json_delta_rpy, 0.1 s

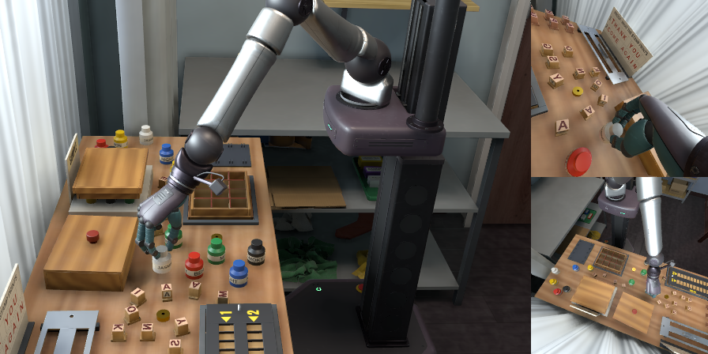R 558 420 876, 0 0 -100, 86 51 0, 18, tips 14 29 124, 24 62 125, 6 62 125, -10 40 59, -21 40 54. Base. Camera 465 1538 1693, -9 -86 -50, -100 8 5

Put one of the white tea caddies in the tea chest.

{"arm": {"position": {"x": -8.8, "y": -19.4, "z": 7.7}, "rotation": {"roll": 0.0, "pitch": 0.0, "yaw": 2.5}, "grip": 0.03, "thumb": {"thumb_x": 0.7, "thumb_y": 0.9, "thumb_z": 0.0}, "index": {"index_x": -0.1, "index_y": -0.5, "index_z": -0.9}, "ring": {"ring_x": 0.1, "ring_y": 0.5, "ring_z": -1.0}, "little": {"little_x": -0.2, "little_y": 0.7, "little_z": -1.4}}}
